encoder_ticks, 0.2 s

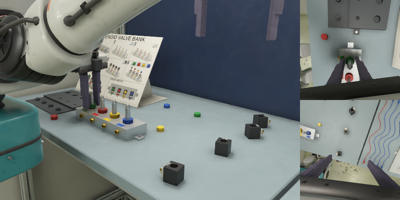R joints 163 63 -132 92 -61 115 -156, 360 -420 309, 0 0 -100, 0 -100 0, 128. L joints 108 28 -111 98 104 -76 158, 462 113 41, 0 0 -100, 100 5 0, 39. Torso joints 356. Base. Camera -188 -635 339, 77 58 -28, 60 -80 1
3900,2767,549,3091,1359,3359,270,128,3271,2364,789,3159,3232,1179,3846,39,356,0,0,2048

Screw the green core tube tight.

3900,2767,549,3091,1359,3359,270,128,3271,2365,789,3160,3232,1179,3845,0,356,0,0,2048
